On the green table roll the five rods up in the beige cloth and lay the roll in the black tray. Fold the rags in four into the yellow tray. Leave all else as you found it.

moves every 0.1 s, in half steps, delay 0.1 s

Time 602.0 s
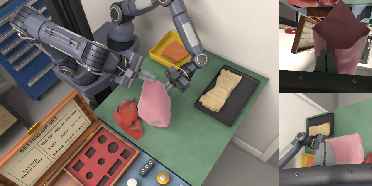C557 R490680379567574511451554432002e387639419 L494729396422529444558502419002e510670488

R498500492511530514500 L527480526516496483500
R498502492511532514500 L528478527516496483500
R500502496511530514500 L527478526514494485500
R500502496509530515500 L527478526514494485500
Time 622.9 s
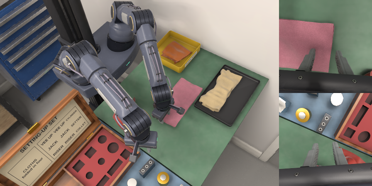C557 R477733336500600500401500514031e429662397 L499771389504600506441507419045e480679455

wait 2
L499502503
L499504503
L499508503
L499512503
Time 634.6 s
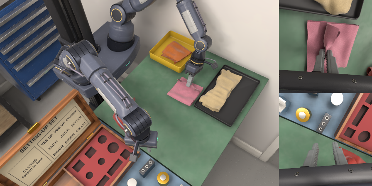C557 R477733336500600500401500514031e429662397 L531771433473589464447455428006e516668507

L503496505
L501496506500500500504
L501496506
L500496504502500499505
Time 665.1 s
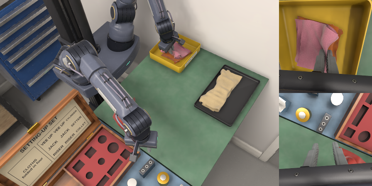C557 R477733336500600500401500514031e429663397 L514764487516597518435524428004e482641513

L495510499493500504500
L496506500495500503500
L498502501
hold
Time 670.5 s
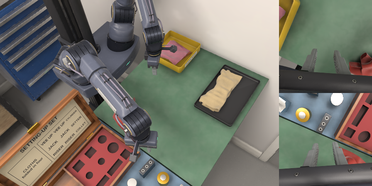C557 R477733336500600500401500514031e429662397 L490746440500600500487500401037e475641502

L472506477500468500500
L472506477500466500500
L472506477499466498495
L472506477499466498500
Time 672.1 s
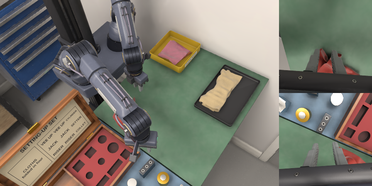C557 R477733336500600500401500514031e429662397 L469753421500600500572500430026e457646483

L483524491500466500500
L483524491500466500500
L483524491498468501500
L483524491498468501500
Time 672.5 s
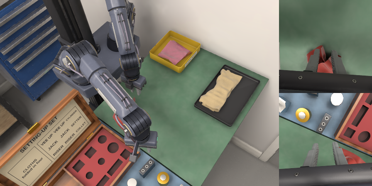C557 R477733336500600500401500514031e429663397 L465758419500600501587500450026e452648478

L486520492499470498500
L489516493500478500500
L491510496500486500500
L496504500500492500500
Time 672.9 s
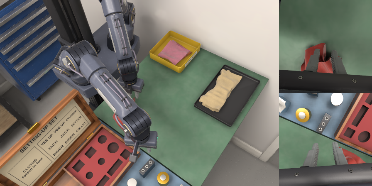C557 R477733336500600500401500514031e429663397 L462762416500600500594500467026e448652473

hold
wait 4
L502498503
hold
hold
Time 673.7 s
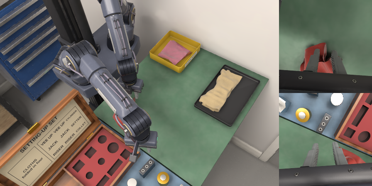C557 R477733336500600500401500514031e429663397 L462762416500600500595500469026e448652473

hold
L499504503
L499508503
L498516504
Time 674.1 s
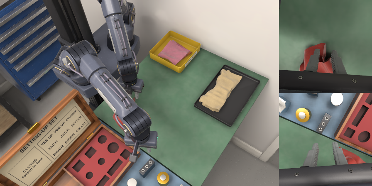C557 R477733336500600500401500514031e429663397 L462763416500600501595500469026e448652473

L498520504
L498524504
L499522503
L499522503
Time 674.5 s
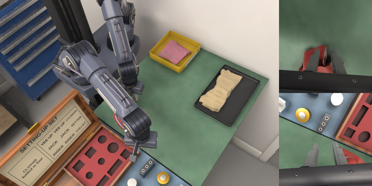C557 R477733336500600500401500514031e429663397 L462768417500600501595500469026e448653471

L498520504498500501494
L498518504
L499512503
hold
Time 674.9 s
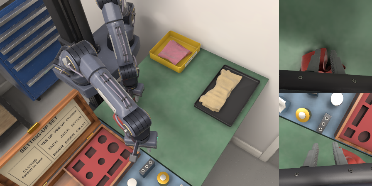C557 R477733336500600500401500514031e429662397 L462772417500600500595500469020e448655468

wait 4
L499498503500500500480
hold
hold
L501500502
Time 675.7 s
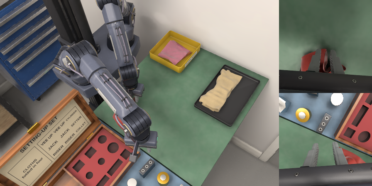C557 R477733336500600500401500514031e429663397 L462772417500600500595500469018e448656468

hold
hold
L499498503
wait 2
L499494503
L500488500
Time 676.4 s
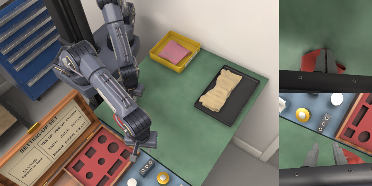C557 R477733336500600500401500514031e429663397 L462772417500600500595500469002e448656468

L502478499
L501472497
L501466495
L501464495
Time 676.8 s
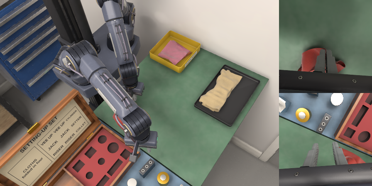C557 R477733336500600500401500514031e429662397 L462767416500600500595500469002e448654471

L502462496
L501460497
L503458493
L505454492500502500500
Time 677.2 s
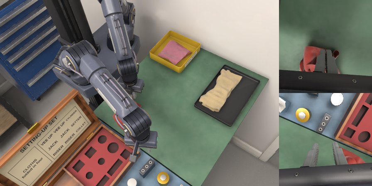C557 R477733336500600500401500514031e429663397 L463759414500600500595500469002e448651474

L508448490500504500500
L508446490500506500500
L510444489
L510442489500504500500
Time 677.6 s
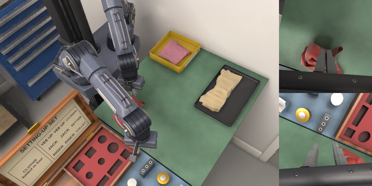C557 R477733336500600500401500514031e429663397 L464750412500600500594500466002e448649476

L510442489500506500500
L512442488499506498500
L511446491500504500500
L509450492500504500500
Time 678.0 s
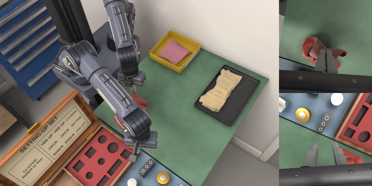C557 R477733336500600500401500514031e429663397 L466738409500600500593500463002e450647479

L506460494500504500500
L502474496
L502488499
L501494502
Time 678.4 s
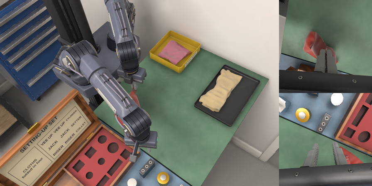C557 R477733336500600500401500514031e429663397 L468731408500600500592500461002e451647480

hold
hold
hold
hold
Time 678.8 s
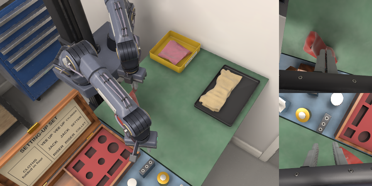C557 R477733336500600500401500514031e429662397 L468731408500600500592500461002e451647480

hold
hold
hold
hold
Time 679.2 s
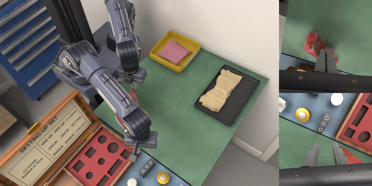C557 R477733336500600500401500514031e429662397 L468731408500600500592500461002e451647480

hold
hold
hold
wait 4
L504492502499502498500
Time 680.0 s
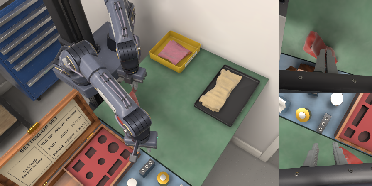C557 R477733336500600500401500514031e429663397 L468731408500600500592500461002e451647480

L511482503
L518466503500502496500
L524456502500504496500
L528446500499506494500
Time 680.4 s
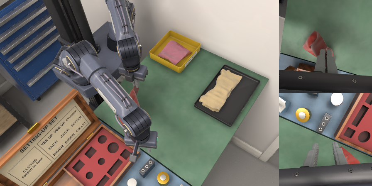C557 R477733336500600500401500514031e429662397 L471725407503600500591498459002e451646482

L530444503499506494500
L531442505499504494500
L532442502499504494500
L533442501500504493500
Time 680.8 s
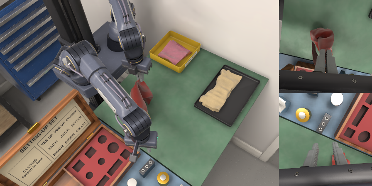C557 R477733336500600500401500514031e429662397 L476715407506600499590494456002e453645483

L533442501500506493500
L533444504499506494500
L535448507499506494500
L541452513500506493500
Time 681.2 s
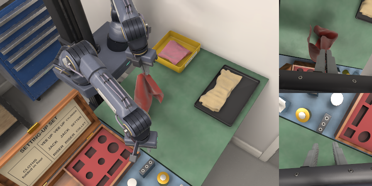C557 R477733336500600500401500514031e429662397 L484702407511599498587489453002e455645484

L545456517502506492500
L547460520503508489500
L547460523503508489500
L549462524503508489500
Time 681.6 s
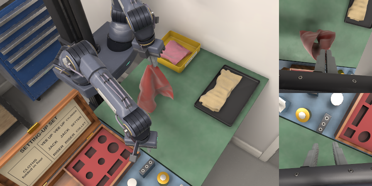C557 R477733336500600500401500514031e429662397 L494694411517598499584484448002e458644485

L550462526504508491500
L550462526504508491500
L549462524504508491500
L547468523505508490500
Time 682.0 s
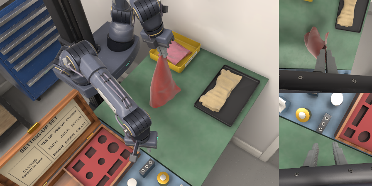C557 R477733336500600500401500514031e429662397 L503688414523597500580481444002e460644486

L547472523505506490500
L544478523506506491500
L545484524509504492500
L542488524510504494500
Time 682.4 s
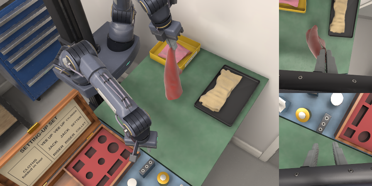C557 R477733336500600500401500514031e429662397 L513682419529596504576479439002e463645486

L538488521509504492500
L536490520508504493500
L533490520508504493500
L526492517507502496500
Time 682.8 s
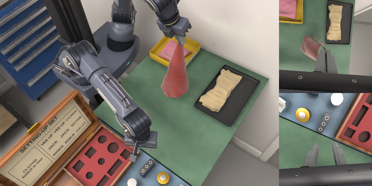C557 R477733336500600500401500514031e429662397 L520681422533594508574479436002e465646485

L519494512505502497500
L510496508
hold
hold
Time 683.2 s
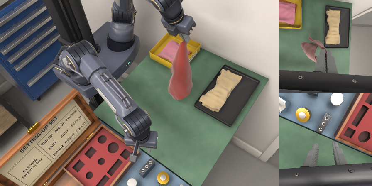C557 R477733336500600500401500514031e429662397 L524680424535593511573480434002e466646484

hold
hold
hold
hold
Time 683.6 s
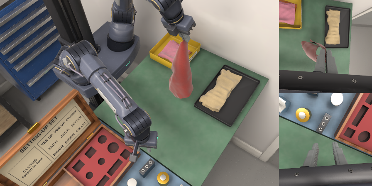C557 R477733336500600500401500514031e429662397 L524680424535593511573480434002e466646484

hold
hold
hold
hold
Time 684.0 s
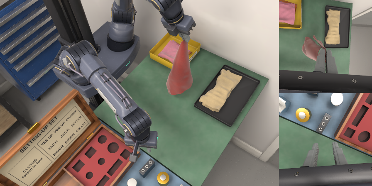C557 R477733336500600500401500514031e429662397 L524680424535593511573480434002e466646484

hold
hold
hold
hold
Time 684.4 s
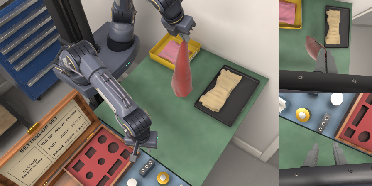C557 R477733336500600500401500514031e429662397 L524680424535593511573480434002e466646484

hold
hold
hold
hold
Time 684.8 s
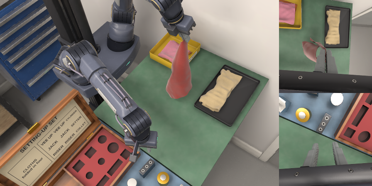C557 R477733336500600500401500514031e429662397 L524680424535593511573480434002e466646484

hold
hold
hold
hold
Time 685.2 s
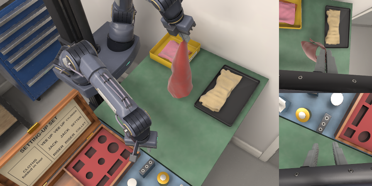C557 R477733336500600500401500514031e429662397 L524680424535593511573480434002e466646484

hold
hold
hold
hold
